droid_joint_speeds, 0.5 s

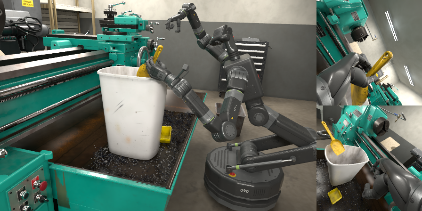R joints 146 28 -61 69 -77 89 -163, 583 -78 1106, 5 25 -97, 74 64 20, 24, tips 16 20 106, 16 74 108, 7 43 74, -10 40 66, -21 39 60. L joints 32 45 33 114 103 -27 56, 558 410 976, 46 -79 41, -79 -57 -20, 18, tips 15 -29 125, 21 -62 126, 3 -62 125, -13 -58 121, -28 -58 109. Torso joints 42. Camera 205 1593 1141, 25 -91 -32, -96 -28 4

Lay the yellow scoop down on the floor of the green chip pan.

[0.00, 0.00, 0.00, 0.00, 0.00, 0.00, 0.00, 0.75, 0.000, 0.000, 0.000, 0.000, 0.000, 0.000, 0.000, 0.000, 0.000, 0.000, 0.000, 0.000, 0.000, 0.000, 0.000, 0.09, 0.04, 0.02, -0.06, 0.03, -0.04, -0.08, 0.97, 0.000, 0.000, 0.000, 0.000, 0.000, 0.000, 0.000, 0.000, 0.000, 0.000, 0.000, 0.000, 0.000, 0.000, 0.000, 0.000]
